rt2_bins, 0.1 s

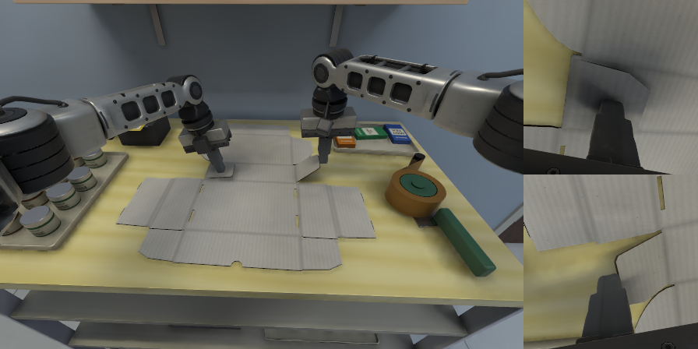R 579 -152 66, 0 -9 -100, 7 99 -9, 0. L 598 109 20, -2 -24 -97, -7 -97 24, 0. Base. Head 0 41. Camera 122 -1 410, 75 0 -66, 0 -100 0

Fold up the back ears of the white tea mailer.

0 129 140 132 139 128 129 255 128 128 128 128 128 128 255 128 128 128 128 128
